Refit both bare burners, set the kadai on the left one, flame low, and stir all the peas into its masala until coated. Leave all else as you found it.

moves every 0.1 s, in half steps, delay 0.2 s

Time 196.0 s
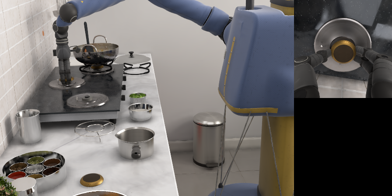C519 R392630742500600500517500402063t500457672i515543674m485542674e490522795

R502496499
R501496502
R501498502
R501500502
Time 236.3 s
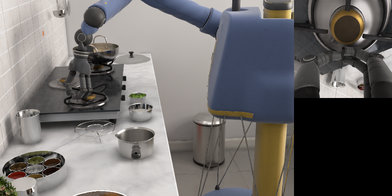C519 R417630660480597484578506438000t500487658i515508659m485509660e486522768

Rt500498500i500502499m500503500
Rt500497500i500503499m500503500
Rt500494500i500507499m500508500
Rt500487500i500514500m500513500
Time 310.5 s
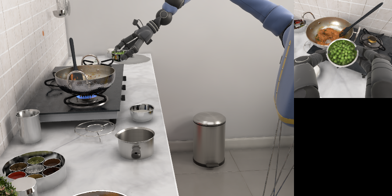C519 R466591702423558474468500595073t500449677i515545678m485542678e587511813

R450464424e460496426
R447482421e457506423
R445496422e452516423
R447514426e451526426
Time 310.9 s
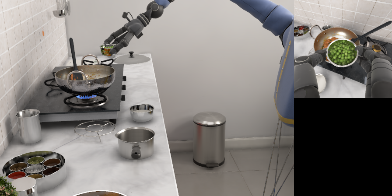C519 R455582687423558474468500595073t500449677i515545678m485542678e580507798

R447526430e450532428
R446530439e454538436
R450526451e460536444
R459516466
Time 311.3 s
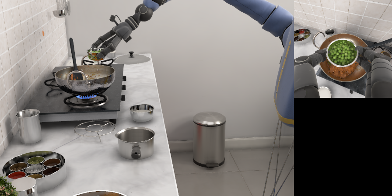C519 R442584672423558474468500595073t500449677i515545678m485542678e570511780

R468506480
R483498493
R496498497
hold
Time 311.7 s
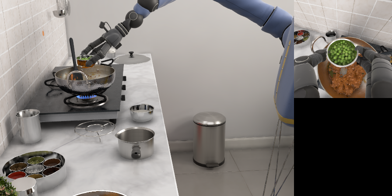C519 R432588664423558474468500595073t500449677i515545678m485542678e564516771

hold
hold
hold
hold
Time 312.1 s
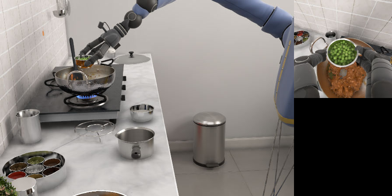C519 R432588664422557474468500595073t500449677i515545678m485542678e564516770

R503498496
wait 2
R503506496484514490500
R503514496469528477500
R499510498463536469500
R498498496463542464500
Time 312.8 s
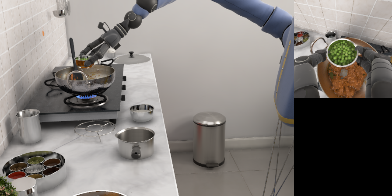C519 R432589663423558474472505596073t500449677i515545678m485542678e563517770

R500494496462546463500
R502494495460550464500
R501496497460552468500
R501494497463552473500
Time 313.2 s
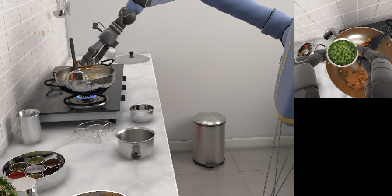C519 R432591663432570477506536593072t500449677i515545678m485542678e559524767

R502496499464548480500
R503496496466546485500
R501498497468544489500
R500496496469542491500
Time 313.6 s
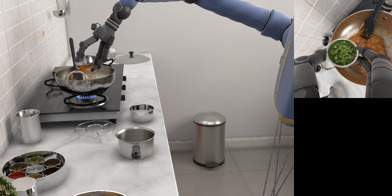C519 R432591664440577479547556568072t500449677i515545678m485542678e555530763

R503498496470538492500
R504500498470536497500
R504498498469536499500
R504496498469534499500
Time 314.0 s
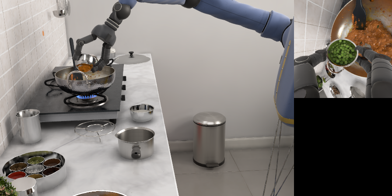C519 R432591663439577479569564535072t500449677i515545678m485542678e553536763

R504498498469530504500
R503498496469528508500
R499500498469526508500
R497498495467524509500e497542535
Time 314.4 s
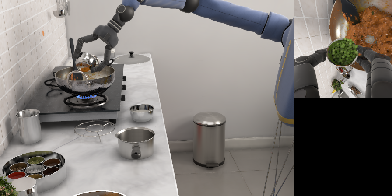C519 R432591664434571478573568501072t500449677i515545678m485542678e552543769

R497502495468522511500
R497500495467520514500
R497500495468518516500
R496500497468516516500
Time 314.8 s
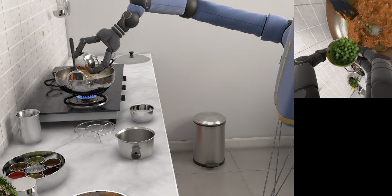C519 R431591663425561475566569470072t500449677i515545678m485542678e551551777

R498502496466514516500
R498502496466512516500
R497502495467510518500
R497500495468508517500
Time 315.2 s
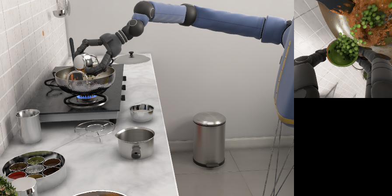C519 R429591663415545472553565446072t500449677i515545678m485542678e551563785

R498502496472506516500
R498502496474504515500e506544526
R500502496481502511500
R501498497490502507500
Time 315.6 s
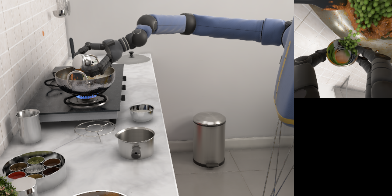C519 R428591663409529470542555428072t500449677i515545678m485542678e552575792

hold
hold
hold
hold
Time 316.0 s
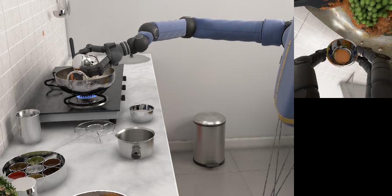C519 R428591662407522469538550422072t500449677i515545678m485542678e552579794

hold
hold
R510470502508498503500
R523444511518496505500
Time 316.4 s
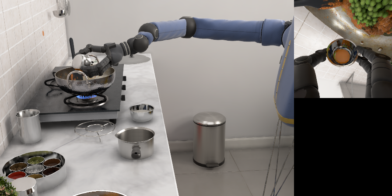C519 R428591662407521469538550422072t500449677i515545678m485542678e552579794

R548440530539490508500
R569456547562484508500e534404548
R575472555572482512500e542394551
R572488550574480511500
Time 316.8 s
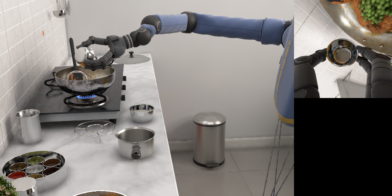C519 R433583666408522469538563432072t500449677i515545678m485542678e555570798

R565498544576476510500
R561502544576476510500
R560508542573474509500
R559512540573472509500e543430526
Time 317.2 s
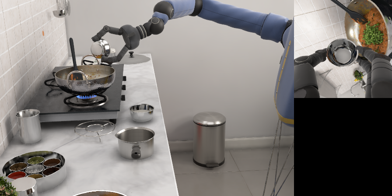C519 R449580677410530469537591481072t500449677i515545678m485542678e564549808

R555516540573470509500e544432523
R554520539573470509500
R552526539571468508500
R552530539571466508500
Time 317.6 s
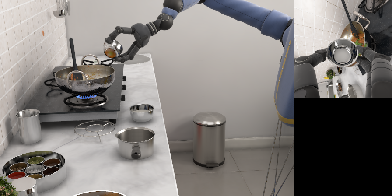C519 R461583686413539470526588539072t500449677i515545678m485542678e574533814

R548538541569464509500e537464522
R548544539569462509500
R548554539568460507500
R545564543565460506500
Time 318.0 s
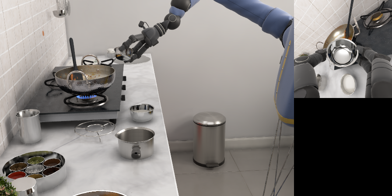C519 R472591696416547472505557582072t500449677i515545678m485542678e583524819

R539582548556464506500
R536598552547470506500e513528536
R524610551528482502500e504552540
R513612545e495576545
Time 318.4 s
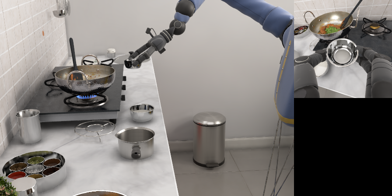C519 R482605706421555473476512596072t500449677i515545678m485542678e588522825

R506602535e492578539
R502584523e491566528
R500566513e492556520
R499556507e491548513
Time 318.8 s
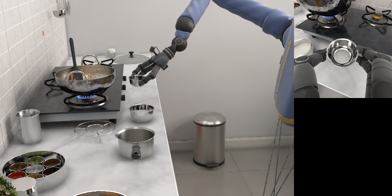C519 R485629716423558474468500595072t500449677i515545678m485542678e588535833

R501550502e489546510
R501548502e492540511
R502538499
R504524498
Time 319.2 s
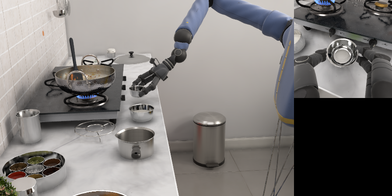C519 R484643718423558474468500595072t500449677i515545678m485542678e585544835

R503516496
R501514497
R501508497
hold
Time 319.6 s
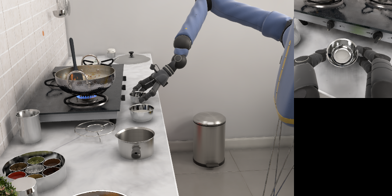C519 R484650719422558474468500595072t500449677i515545678m485542678e584549835

hold
R501498497500500500500
hold
hold
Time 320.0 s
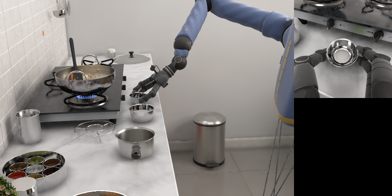C519 R484651719422557475469499595072t500449677i515545678m485542678e583550835

hold
R501496497500500500500
hold
hold
hold
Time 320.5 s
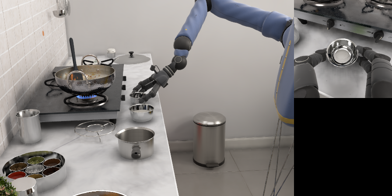C519 R484650718422557475469499595072t500449677i515545678m485542678e583550835

Rt500509499i500492499m500493499
Rt500503500i500498500m500498500
Rt500499500i500501500m500501500
Rt500498500i500502500m500502500
Rt500497500i500503500m500503500
Rt500496500i500505500m500505500
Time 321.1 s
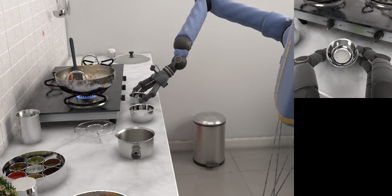C519 R484650718422557475469499595075t500448677i515546678m485543678e583550835

Rt500489500i500513500m500515500
Rt500493500i500511500
Rt500497500
hold
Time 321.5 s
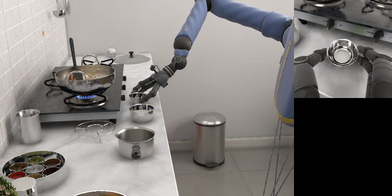C519 R484650718422557475469499595087t500442677i515552678m485550678e583550835

hold
hold
R504496498
R512486503
R520474506
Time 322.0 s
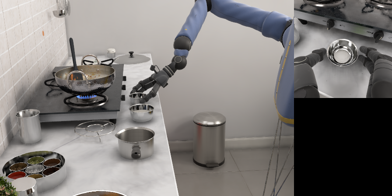C519 R484650718422557475469499595098t500438677i515559678m485559678e583550835

R525464506
R524456504
R525444506
R525434506e535458517
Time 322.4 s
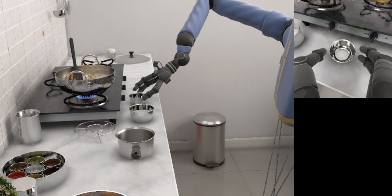C519 R488645720422557474468500595098t500438677i515559678m485559678e586547837

R524440504e530462512
R517454503e525470510
R509476500e515486508
R502490499500500500500e507498505
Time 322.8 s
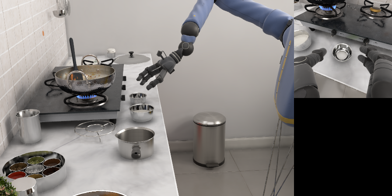C519 R493633721422557474468500595098t500438677i515559678m485559678e592538839

hold
hold
R496470497t500507500i500496500m500495500
R485442496498500501500t500514500i500489500m500488500
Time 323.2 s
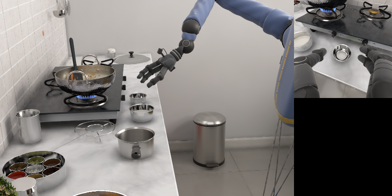C519 R494631722422557474468500595098t500438677i515559678m485559678e594536840

R463422496491506504500i500489500m500488500e515478504
R438416496480512509500t500508500i500488500m500488500e505496502
R419416497468518516500t500511500i500488500m500488500e499522512
R411424498459522522500t500511500i500488500m500488500e491548518
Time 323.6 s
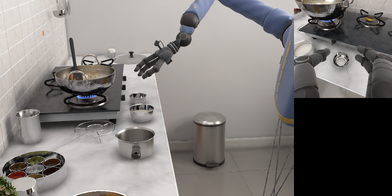C519 R488618722420554474471504596075t500451677i515549678m485548678e596532839

R408428498452522525500t500512500i500488500m500488500e484566519
R408432498449520527500t500504499i500496499m500497499e479578517
R407432496447516528500t500514497i500489498m500489498e476584514
R403436496447514528500t500504499i500497499m500497499e465586501
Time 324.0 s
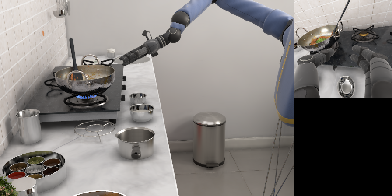C519 R468602721410533473483531594049t500463677i515535678m485534678e594538841

R397440494450510526500t500513497i500489498m500489498e456582486
R394450491458506523500t500496502i500501501m500502501e449572471
R396470487472504516500e448552461
R405494483486502509500t500493502
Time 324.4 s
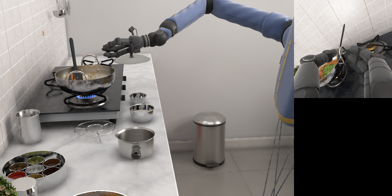C519 R446588721404508474484560578031t500474674i515527677m485527676e586553839

R428508484
R452512488
R480508492
hold
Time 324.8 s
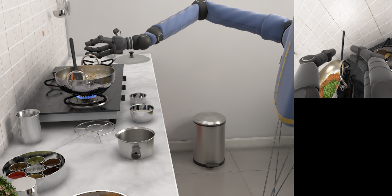C519 R427587719403501475482566573042t500467677i515531678m485531678e576560831

R503498496
R501498497
hold
hold
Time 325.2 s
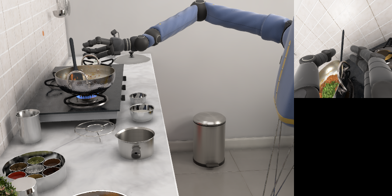C519 R425587718403500475481566573042t500467677i515531678m485531678e575561829

R480496492t500504500i500496500m500496500
R460492486t500505500i500495500
R455494484t500505500i500495500m500495500
R463494487t500501500i500499500m500500501
